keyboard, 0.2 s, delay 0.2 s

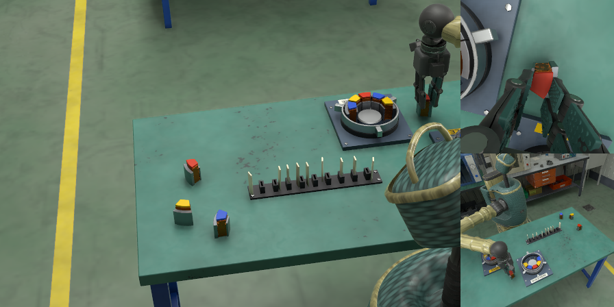R 465 1162 1705, -1 100 -1, 99 1 14, 23. Base. Camera 1234, -4 61 79, 100 6 0

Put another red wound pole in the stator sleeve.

> a30 r31 s12 e8 x23
